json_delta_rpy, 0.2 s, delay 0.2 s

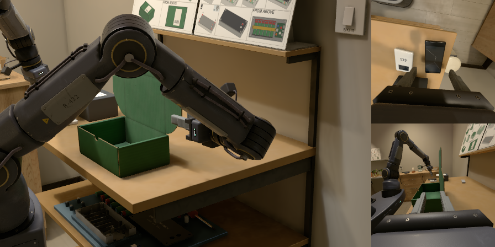R 489 -222 937, -7 100 -3, 100 7 -1, 36. L 416 495 848, 26 1 -97, -5 100 0, 83. Base. Camera -160 -1176 1287, 54 79 -30, 82 -57 -3

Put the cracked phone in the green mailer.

{"right": {"position": {"x": 5.7, "y": 4.5, "z": 1.4}}}
